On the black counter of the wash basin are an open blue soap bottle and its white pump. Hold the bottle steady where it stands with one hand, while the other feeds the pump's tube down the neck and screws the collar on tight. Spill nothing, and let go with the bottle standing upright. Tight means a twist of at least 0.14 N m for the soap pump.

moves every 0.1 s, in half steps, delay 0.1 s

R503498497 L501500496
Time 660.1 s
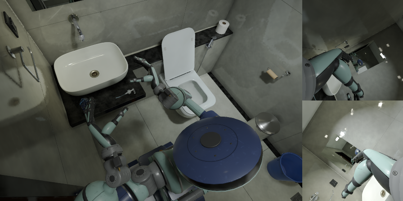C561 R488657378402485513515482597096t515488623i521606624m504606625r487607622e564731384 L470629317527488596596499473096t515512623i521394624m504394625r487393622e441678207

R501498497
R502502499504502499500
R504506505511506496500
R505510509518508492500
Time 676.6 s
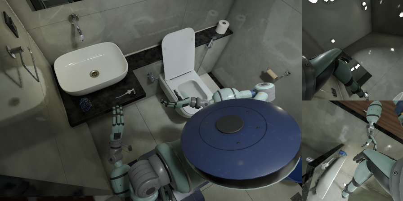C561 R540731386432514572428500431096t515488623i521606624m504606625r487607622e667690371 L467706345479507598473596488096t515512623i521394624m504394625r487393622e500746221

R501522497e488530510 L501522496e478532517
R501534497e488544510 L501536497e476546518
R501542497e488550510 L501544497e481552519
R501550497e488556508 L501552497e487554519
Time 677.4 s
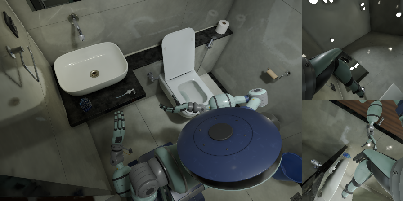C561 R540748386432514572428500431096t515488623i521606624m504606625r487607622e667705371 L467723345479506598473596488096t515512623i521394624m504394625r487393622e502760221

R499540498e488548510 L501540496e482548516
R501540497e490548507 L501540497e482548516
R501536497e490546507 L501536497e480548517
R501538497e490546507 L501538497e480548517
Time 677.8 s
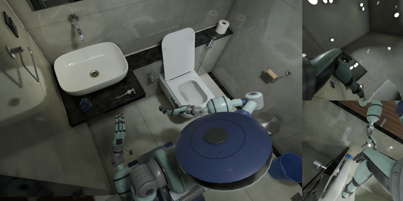C561 R540757386432514572428500431096t515488623i521606624m504606625r487607622e667715371 L467733345479507598474596488096t515512623i521394624m504394625r487393622e501769221

R501536496e490546507 L501538497e480546515
R501536496e490546507 L501538497e481546514
R499536498e490546509 L501538497e482546516
R499538498e490546509 L501538497e484546516
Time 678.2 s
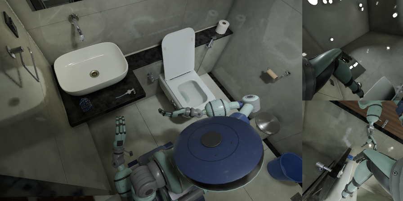C561 R540765386432514572428500431096t515488623i521606624m504606625r487607622e667723371 L467741345479507598473596488096t515512623i521394624m504394625r487393622e501778221

R501534497e490544507 L501534497e481544514
R501526497e492538509 L501526497e474544512
R501512496e492526509 L503512495e474530512
hold
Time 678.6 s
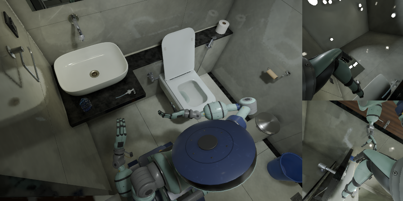C561 R540772386432514572428500431096t515488623i521606624m504606625r487607622e667731371 L467748345479507598474596488096t515512623i521394624m504394625r487393622e500787221

L501500497
hold
hold
hold
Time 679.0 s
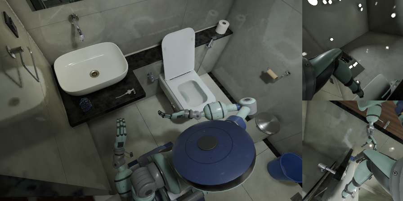C561 R540772386432514572428500431096t515488623i521606624m504606625r487607622e667732371 L467748345479507598473596488096t515512623i521394624m504394625r487393622e500788221

hold
Li501500500r500511501
Li502500500m501500500r500542494
Li502500500m502500500r502563467
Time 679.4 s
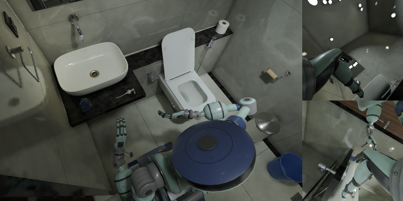C561 R540772386432514572428500431096t515488623i521606624m504606625r487607622e667732371 L467748345479507598473596488096t515512623i521394624m504394625r488396622e500788221

Lr503549448
Lr502521457
Lr501502478
Lr500499492
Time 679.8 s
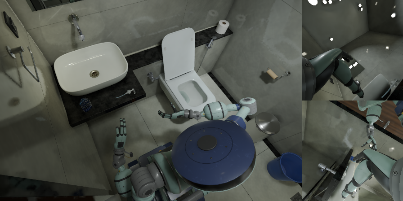C561 R540772386432514572428500431096t515488623i521606624m504606625r487607622e667732371 L467748345479507598473596488096t515512623i523394624m506394625r490460571e500788221

Li500502501
L504502511497498499500t500496501i500507501m500504500r500500499
L504504534494496494500t500493501i500510501m500507500
L507506563489494487500t500491501i501511500m500510500
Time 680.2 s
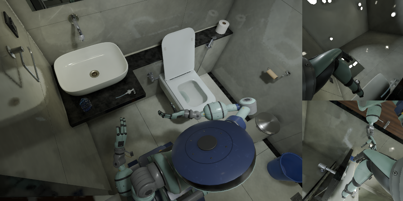C561 R540772386432514572428500431096t515488623i521606624m504606625r487607622e667732371 L468748347478508597475596486096t515510624i523400626m506396625r490460566e499788222

L511508587486490481500t500490500i501510500m500510500
L512510599483488480500t500490500i500510500m500511500
L514508596481488479500t500490500i500510500m500511500
L514506592477488480500t500489500i500510500m500511500
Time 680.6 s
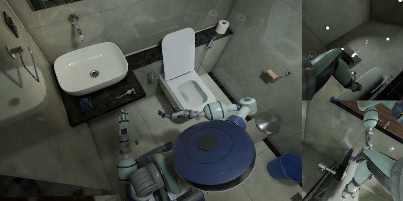C561 R540772386432514572428500431096t515488623i521606624m504606625r487607622e667732371 L469751366473522594490596474070t515497624i524414626m506410625r490460566e489792235

L514504592474490483500t500489500i500504500m500510500
L512502591470492484500t500496500i500504500m500505500
L509502587464492486500t500497500i500503500m501505500
L508500579460494492500t500497500
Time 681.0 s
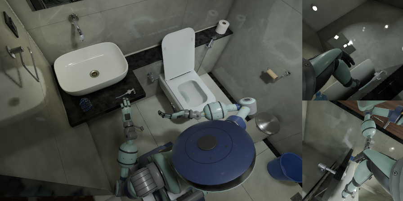C561 R540772386432514572428500431096t515488623i521606624m504606625r487607622e667732371 L472753387470544585505589455051t515487624i524421626m506421625r490460566e474792259

L508496573454496494500t500496500i500502500
L510494566453492496500t500489499i499506499m500505499r500500497
L513492561451488499500t500499500i500500499m499500500r500500499
L517492560448482500500i500498500r500500501e509434642
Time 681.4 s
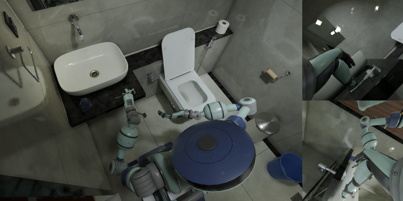C561 R540772386432514572428500431096t515488623i521606624m504606625r487607622e667732371 L473754400469568566511572431042t515482624i524425625m507425625r490460565e465784286

L520492557449478504500e500410640
L522494550450472507500m500499500e504394631
L520494544451466511500e533400619
L523492539456464514500e563412608
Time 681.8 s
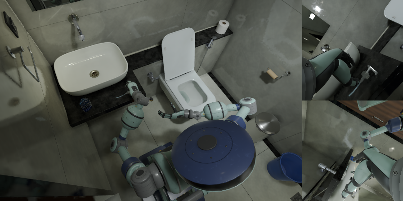C561 R540772386432514572428500431096t515488623i521606624m504606625r487607622e667732371 L476754413456587525525538411045t515483624i524423625m506423625r490460566e466766315

L530496535459464517500e567408594
L524498528464464520500e556400579
L512498524471464520500e556398566
L502504514478470515500e554420546
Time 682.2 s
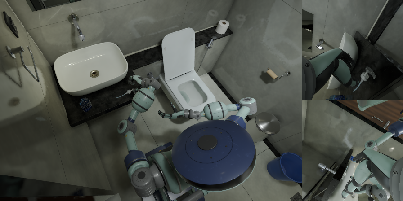C561 R540772386432514572428500431096t515488623i521606624m504606625r487607622e667732371 L481754420443581485547516413045t515483624i524423625m506423625r490460566e478746336

L495508506483478512500e548442531
L494508500490488507500e533468517
Le518484509
L501498496500500500500
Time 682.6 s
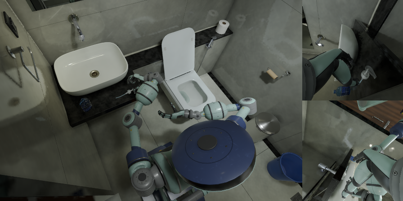C561 R540772386432514572428500431096t515488623i521606624m504606625r487607622e667732371 L480755421441573467558511419045t515483624i524423625m506423625r490460566e486734342

hold
hold
L498504494
L493514492
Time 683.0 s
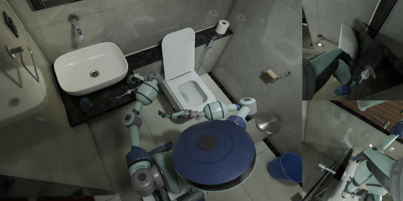C561 R540772386432514572428500431096t515488623i521606624m504606625r487607622e667732371 L480756421441574467558511419045t515483624i524423625m506423625r490460566e486733343

L487526492e493500498
L481534491e484496497
L480534490e486500496
L484532488e491500497
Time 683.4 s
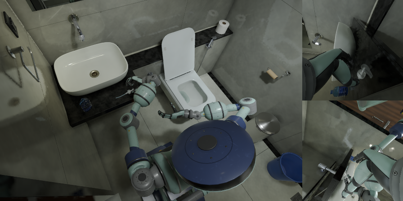C561 R540772386432514572428500431096t515488623i521606624m504606625r487607622e667732371 L477762420440573467558511419045t515483624i524423625m506423625r490460566e482734341

L489526491e495496497
L491520492e500496500
L496514493e507500502
L498510492e508496504
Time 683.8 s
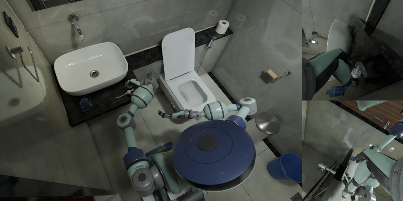C561 R540772386432514572428500431096t515488623i521606624m504606625r487607622e667732371 L474768419441574467558511419045t515483624i524423625m506423625r490460566e478735340

L498506494
hold
hold
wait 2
Lt500498500i500502500m500502500
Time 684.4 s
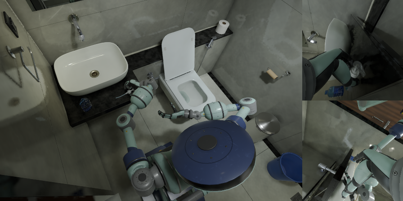C561 R540772386432514572428500431096t515488623i521606624m504606625r487607622e667732371 L474769418441574467558510419045t515483624i524423625m506423625r490460566e477734340

Lt500495500i500505500m500505500
hold
Lt500496500i500505500m500505500
Lt500496500i500505500m500505500
Lt500496500i500505500m500505500
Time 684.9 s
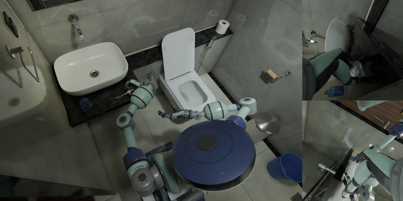C561 R540772386432514572428500431096t515488623i521606624m504606625r487607622e667732371 L474769418441574467558510419035t515478624i524429625m506429625r490460566e477734340

Lt500496500i500505500m500505500
Lt500496500i500505500m500505500
Lt500496500i500505500m500505500
Lt500501500i500500499m500505500
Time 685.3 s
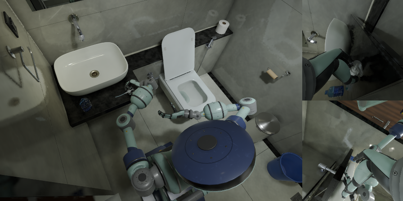C561 R540772386432514572428500431096t515488623i521606624m504606625r487607622e667732371 L474769418441574467558510419025t515474625i524434626m506435625r490460566e477734340

Li500499500m500505500
Lm500506500
Lt500499500m500506500
Lm500506500
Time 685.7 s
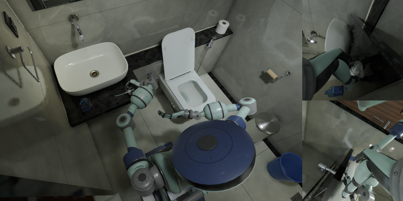C561 R540772386432514572428500431096t515488623i521606624m504606625r487607622e667732371 L474769418441574467558510419023t515476625i524434626m506441626r490460566e477734340

Lt500496499i500502499m500501499
Lt500489498i499505499m500503498r500500498
Lt501483496i499508498m500506496r500500497
Lt501481495i499509498m500509495r500500497
